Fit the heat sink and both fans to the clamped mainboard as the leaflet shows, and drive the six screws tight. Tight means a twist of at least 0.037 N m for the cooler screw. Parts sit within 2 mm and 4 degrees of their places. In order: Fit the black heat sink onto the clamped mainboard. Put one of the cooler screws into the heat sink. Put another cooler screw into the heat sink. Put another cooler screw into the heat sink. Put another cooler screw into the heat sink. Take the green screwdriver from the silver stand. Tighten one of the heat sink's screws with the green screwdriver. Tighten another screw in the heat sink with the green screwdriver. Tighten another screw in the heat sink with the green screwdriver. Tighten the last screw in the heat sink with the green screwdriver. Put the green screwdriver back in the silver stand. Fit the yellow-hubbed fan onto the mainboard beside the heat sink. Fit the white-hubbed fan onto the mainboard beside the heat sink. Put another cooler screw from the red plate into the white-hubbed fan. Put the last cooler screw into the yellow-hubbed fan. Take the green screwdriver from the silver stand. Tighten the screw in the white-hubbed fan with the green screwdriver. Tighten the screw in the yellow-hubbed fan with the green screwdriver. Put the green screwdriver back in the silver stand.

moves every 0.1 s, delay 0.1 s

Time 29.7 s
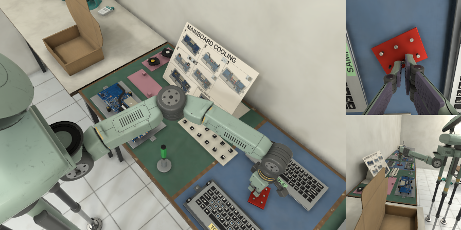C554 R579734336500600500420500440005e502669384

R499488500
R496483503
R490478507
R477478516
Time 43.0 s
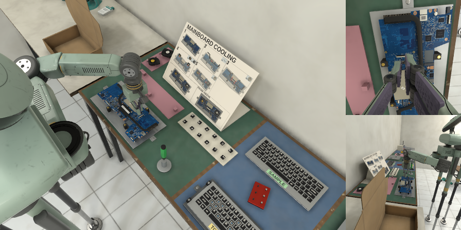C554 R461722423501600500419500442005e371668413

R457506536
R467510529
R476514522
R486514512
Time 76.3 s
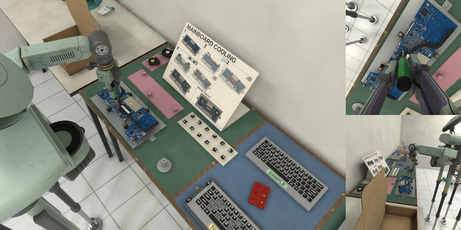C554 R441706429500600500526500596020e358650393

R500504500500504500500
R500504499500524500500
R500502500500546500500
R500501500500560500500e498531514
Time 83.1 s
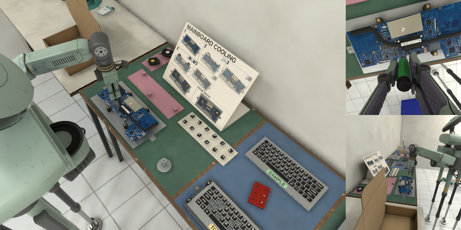C554 R441707428500600500527500404020e357662398

R500501500500562500500e500505502
R500501500500563500500e500500500
R500501500500562500500e501504502
R500501501500562500500e500498499
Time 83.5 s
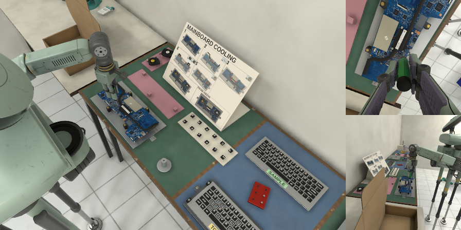C554 R441707428500600500443500418020e357662398

R500501501500563500500e501498500
R500501501500561500500e500499500
R500501500500562500500e500498499
R500500500500557500500e501499500
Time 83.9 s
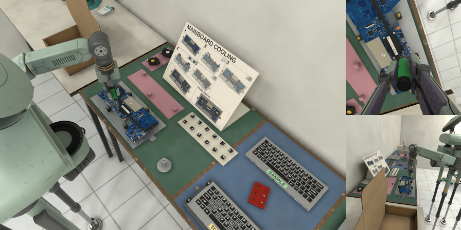C554 R441707429500600500400500491020e357662398

R500498500501535500500
R500496500500507500500
R500496500500475500500
R500498500500452500500
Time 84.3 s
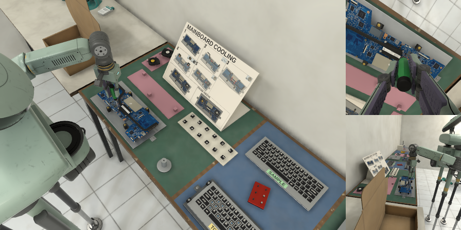C554 R441706429500600500403500526020e357660398

R500500500500441500500e501480491
R500500500500439500500
R500500500500439500500e501490495
R500500499500439500500e500496497
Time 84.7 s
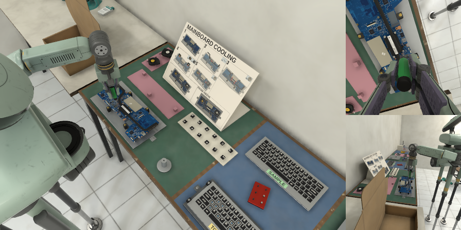C554 R441706429500600500415500448020e357652394

R500500499500439500500e500500500
R500499500500440500500e500500500
R501500500500439500500e500500500
R501500500500438500500e500502501
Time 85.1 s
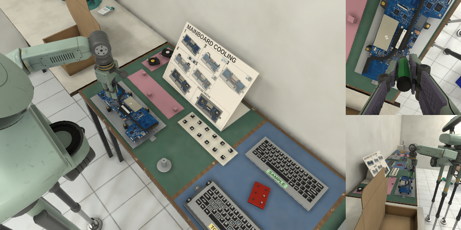C554 R441706428500600500484500401020e357652394

R500500500500438500500e500501501
R500500500500439500500e500499500
R500500500500438500500e500500500
R501500500500439500500e500500500
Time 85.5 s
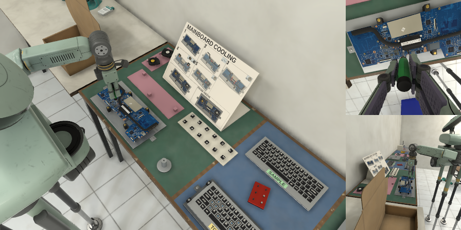C554 R441706428500600500565500424020e357652394

R501500500500439500500e500501501
R500500500500439500500e500501501
R500500500500439500500e501498499
R500500500500439500500e501500500
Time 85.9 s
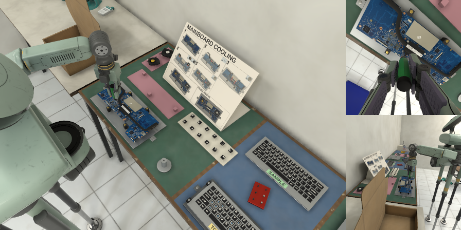C554 R441706428500600500600500500020e357652394

R500499501500439500500e502496499
R500499501500439500500e500502502
R500500500500439500500e500499500
R500500500500443500500e500498499
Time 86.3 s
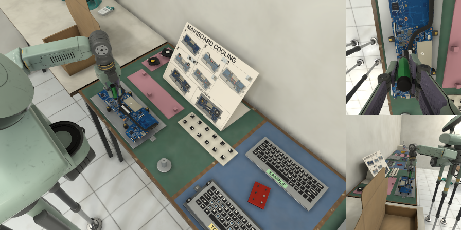C554 R441706429500600500565500576020e358652394

R500500500500462500500
hold
R499500500500497500500
hold
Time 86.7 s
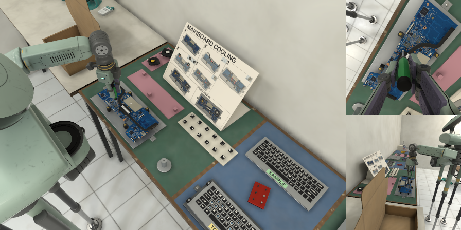C554 R441706429500600500527500596020e358651393

R500500500
hold
R500503500
R500504500500504500500e499507503
R500504500500524500500e499516508
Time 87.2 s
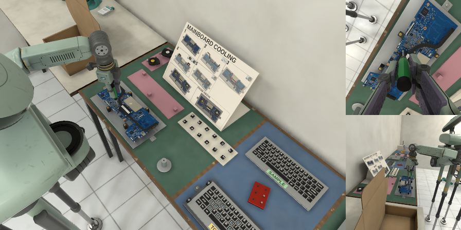C554 R441707429500600500527500596020e358651394

R500502500500547500500e499525512
R500501500500560500500
R500501500500562500500e499524510
R500501500500563500500e500512505
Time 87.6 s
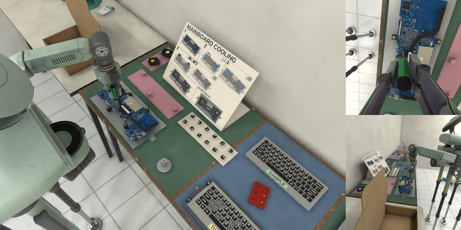C554 R441707429500600500578500562020e357661398

R500501500500563500500e500501500
R500501499500563500500e499502500
R500501499500562500500e499501500
R500501500500563500500e499504501
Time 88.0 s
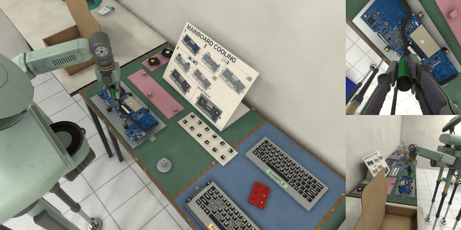C554 R441707428500600501598500479020e357662399

R499501500499562500500e499498498
R499501500499563500500e500501500
R499501500500562500500e500499499
R500501500500562500500e500500500
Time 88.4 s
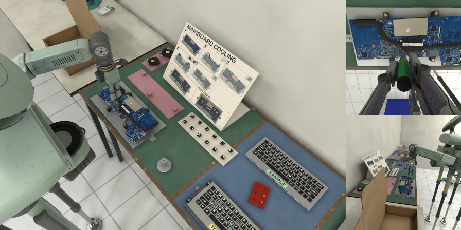C554 R441707428500600500546500411020e357662398

R500501500500561500500e501499500
R500501500500562500500e501501501
R500501500500562500500e500502501
R500501501500561500500e499499499
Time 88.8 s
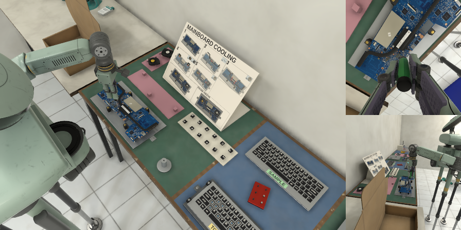C554 R441707428500600500463500407020e357662398

R500501501500563500500e501501501
R500501501500562500500e500498499
R500501500500561500500e501504502
R500501500500561500500e500500500
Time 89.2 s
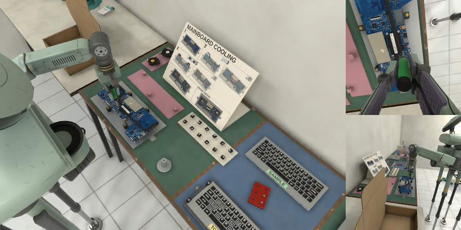C554 R441707429500600500405500469020e357662398

R500500500500559500500e502504503
R500498500500535500500
R500496500500506500500
R500496500500474500500
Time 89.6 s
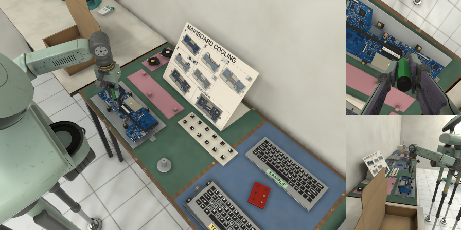C554 R441707429500600500405500532020e357663399

R500498500500452500500
R500500500500442500500e500480490
R500500499500440500500
R500500500500439500500e501484492
